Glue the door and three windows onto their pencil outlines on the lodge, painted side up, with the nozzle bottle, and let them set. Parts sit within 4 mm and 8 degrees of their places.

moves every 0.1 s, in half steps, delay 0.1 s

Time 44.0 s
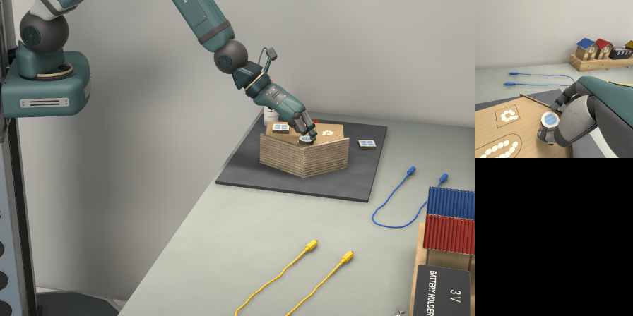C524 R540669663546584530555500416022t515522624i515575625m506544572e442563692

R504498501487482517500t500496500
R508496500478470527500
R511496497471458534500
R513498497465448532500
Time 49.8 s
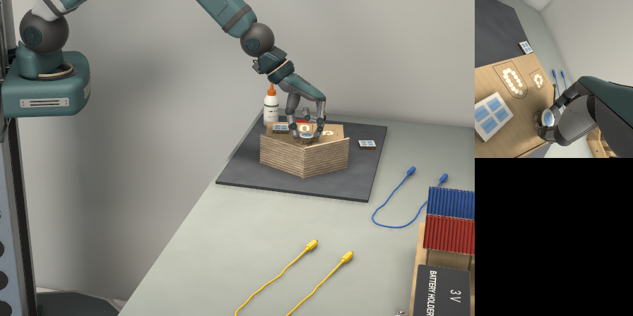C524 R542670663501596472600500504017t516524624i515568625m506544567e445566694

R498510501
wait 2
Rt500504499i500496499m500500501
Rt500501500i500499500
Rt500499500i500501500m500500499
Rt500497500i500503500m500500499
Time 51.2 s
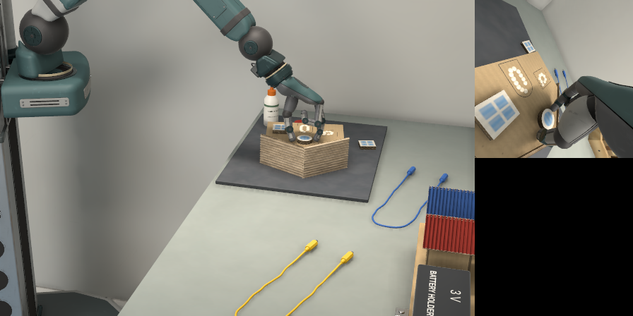C524 R541672663501596473600500504025t516518624i515573625m506544566e445566694

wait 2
R502486509t501492500i500509500m500500502
R503470521502500499500t500479500i500522500m500500505
R505464553506500500500t499484500i499518500m500500506
R508472583511500499500t499491500i500509500m500500505
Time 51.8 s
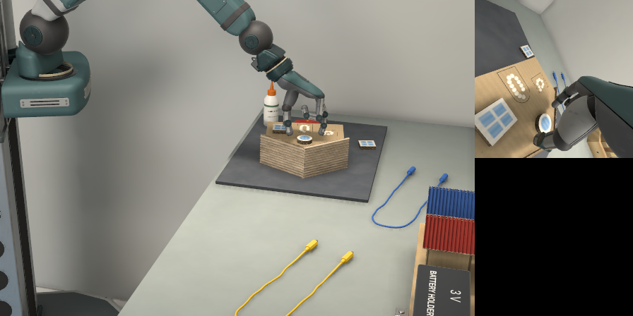C524 R541668666502596474600499504044t516507625i516588626m506543570e444564695

R512484604515500500500m500500503
R512498613515500500500i500498500
R514508615515498500500t500501500m500500501
R514514615515498500500
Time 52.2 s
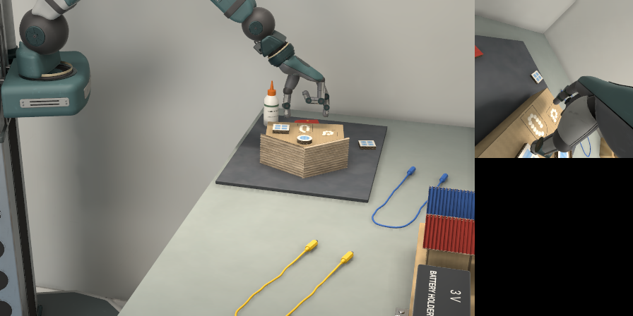C524 R544665688503599483600498505050t515502624i516591625m506543573e443562702

R514522615516500502500
R512528615516500502500
R512534613514500502500
R511540608514498502500
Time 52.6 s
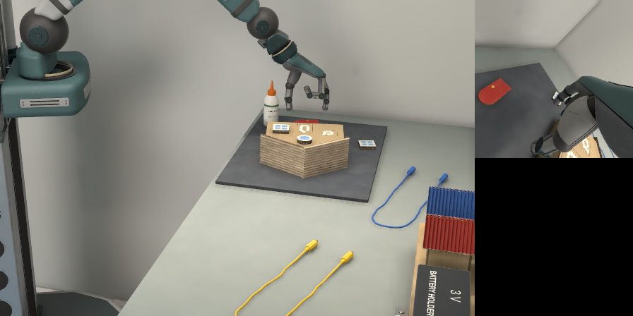C524 R546670711501600494600499505049t515503624i515591625m506543574e446564710

R510550598512500501500
R509558585510500501500
R507556562508500500500
R505546538
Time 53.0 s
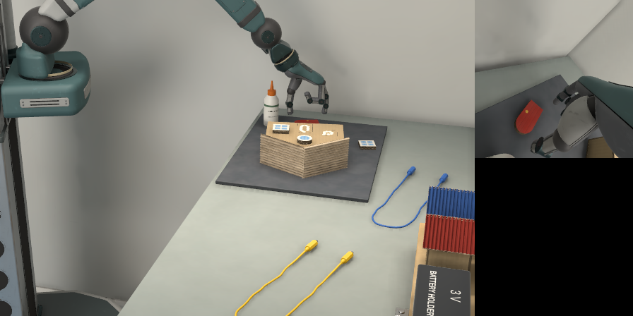C524 R549681730500600502600500505049t515503624i515591625m506543574e452570718

R501534519502500500500
R499526510502500500500
R500518506
R500514502
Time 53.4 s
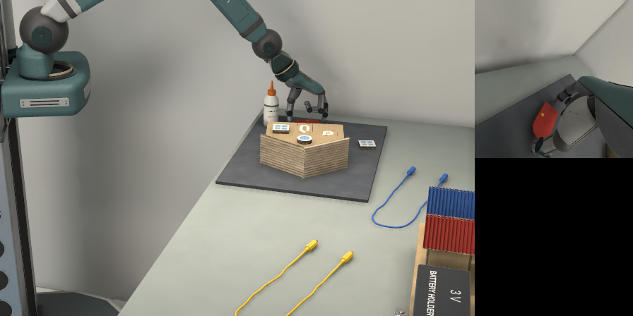C524 R549688734500600504600500505049t515503624i515591625m506543574e456575720

R500506500
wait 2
Rt500505500i500495500
hold
Rt500505500i500495500
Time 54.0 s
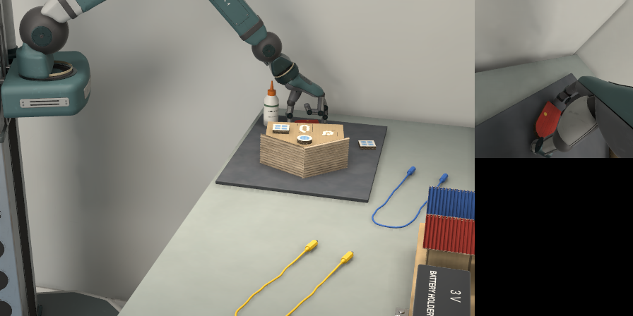C524 R549689734500600504600500505048t515503624i515590625m506543574e457576720

Rt500505500i500495500
Rt500504500i500495500
Rt499500500i500499500
Rt500503500i500496500
Rt500505500i500495500m500500497
R505494497
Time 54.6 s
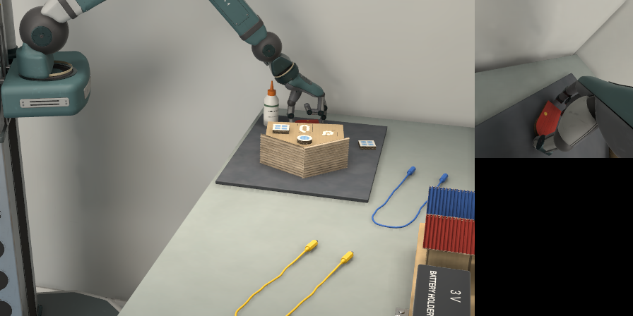C524 R549689734500600504600500505041t515508624i515585625m506543574e457576720

R514484493500502500500t500506500i500495500m500500497
R536476482500504500500m500500497
R561472470500506500500i500494500m500500497
R581478459500508500500m500500497
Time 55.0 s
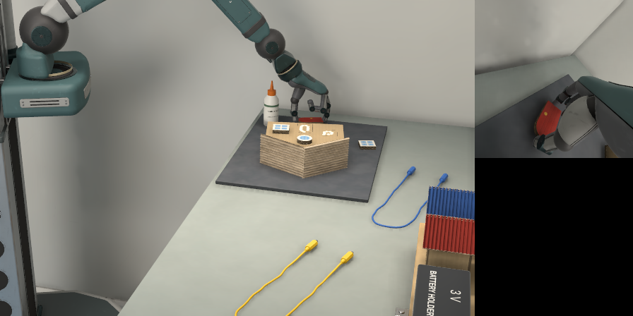C524 R552686733500600504600500504040t515509624i515584625m506544570e457577719

R593484454500508500500
R593496454500508500500
R588508455500508498500
R572522463500506498500t501506500m500501499
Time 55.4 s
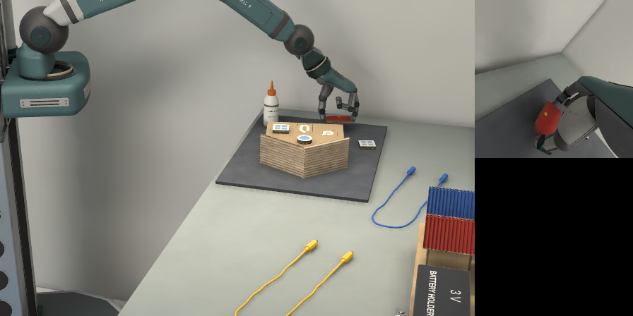C524 R570683724499600504600501498040t515509624i515584625m506544568e464589716

R545532477
R523528490494494499500
R509514498484480498500
R501504502476466496500
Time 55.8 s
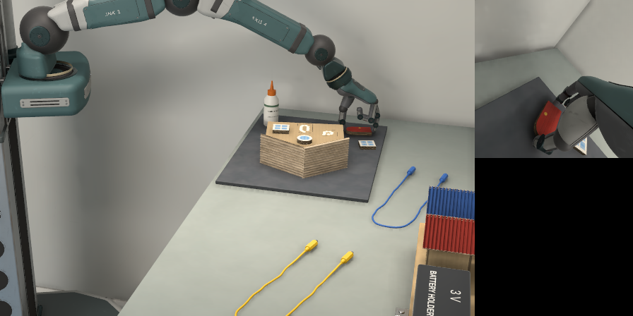C524 R581688719499600503600501497040t515509624i515584625m506544567e470604714

R499500506469456494500
R498500508465452493500
R496500507465454491500
R494502507464454487500
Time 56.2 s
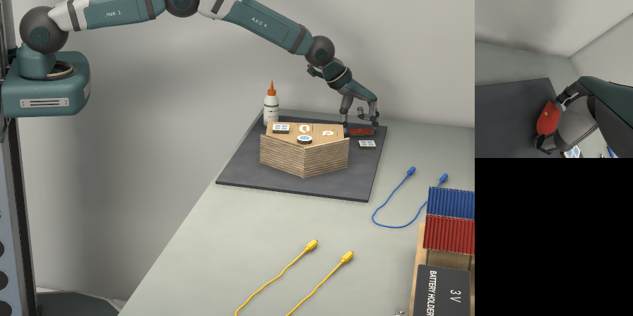C524 R581689719505598482597499526040t515509624i515584625m506545567e470604715

R492502506463456482500
R493504504464458478500
R493504504467462477500
R493504502471470478500
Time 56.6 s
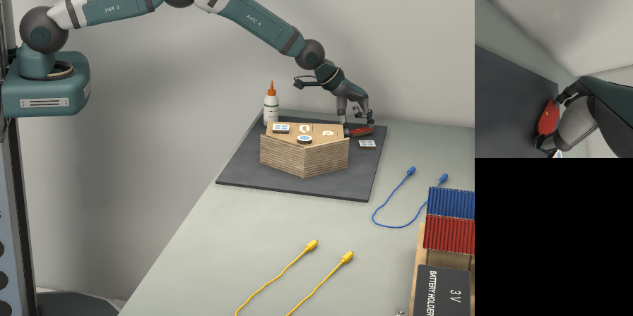C524 R581689719526589462583499555040t515509624i515584625m506545567e468598717

R495502503478478482500
R498502501485486488500
hold
R500500500
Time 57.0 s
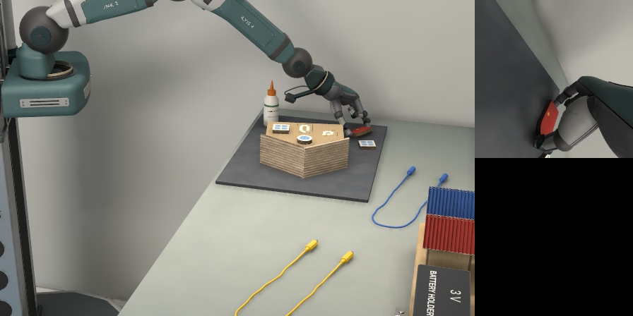C524 R581689720544577454573500569040t515509624i515583625m506545567e467595717

hold
hold
Rt500503500i501497500
Rt500499500i501500500
Rt500498500i500502500
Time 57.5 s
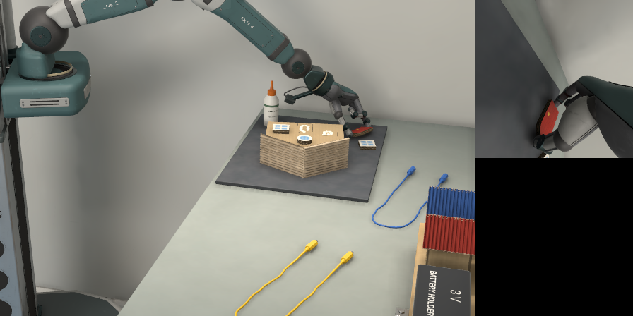C524 R581689720544577454572500569040t515509624i515584625m506545567e467595718

Rt500496500i500504500
Rt500494500i499507500m500500502
Rt500496500m500499505
Ri500503500
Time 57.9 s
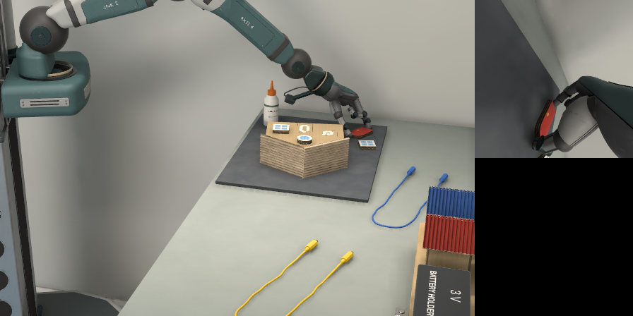C524 R581689720544577454572500569046t515505624i515588625m506544567e467595718

Rm500499505
hold
Rm500500502
hold
Rm500500501
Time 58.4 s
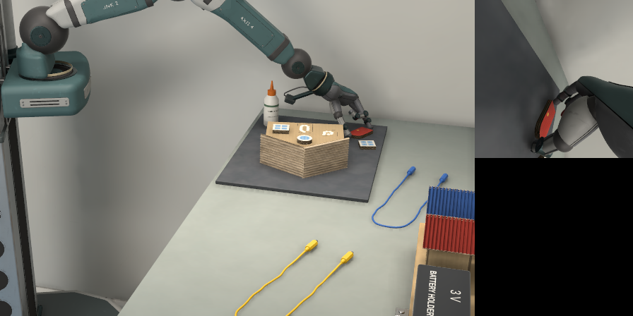C524 R581689720544577454572500569049t515503624i515591626m506543574e467595718

hold
R500494500502502499500t500512500i500489500
R500482498508508500500
R501474496518516501500t500511500i500489500
R503472497531526502500t500501500i500499500
R503478497539532502500t500504500i500496500m500500498
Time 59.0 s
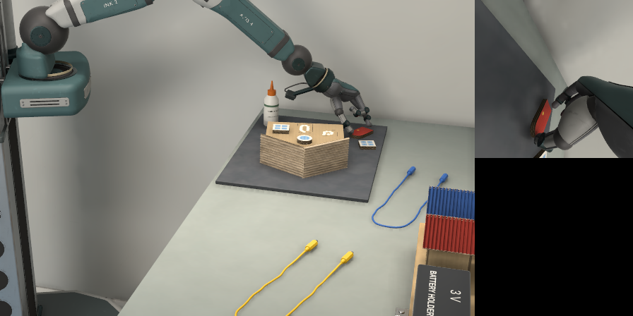C524 R581686719542580457576495565033t515513625i515580626m506543574e466593717

R503480495541534500500t500502500m500501500
R502484492544536499500t500503500i500497500
R502486492544536499500t500503499i500495499m500500501
R501490494545536501500t500501500i500499500
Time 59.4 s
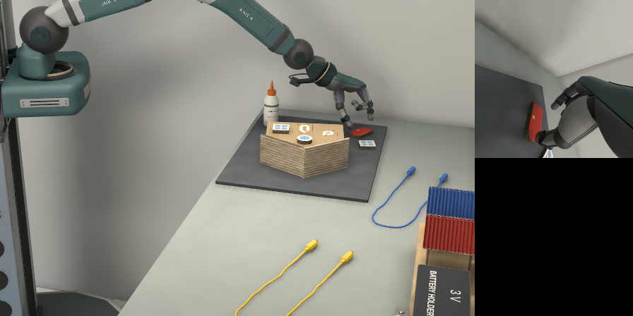C524 R581682719533590473589480541029t515516625i515577626m506544574e465591716

R501492494545536501500i500501500
R502494492544536499500i500502500
R500496492544536499500
R500496492546536499500
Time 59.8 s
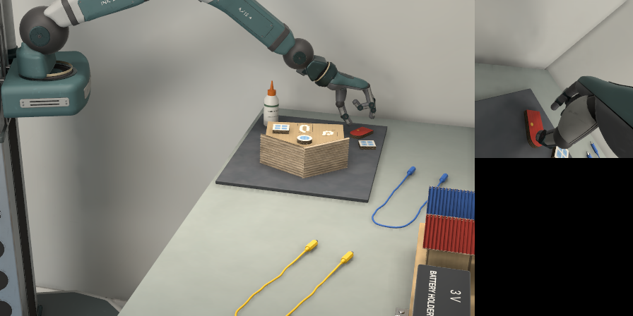C524 R581681719529596495596472508028t515517624i515577625m506543574e465590714

R500498494544536499500
R500502494544534499500
R500504494546536497500
R500506494546536497500
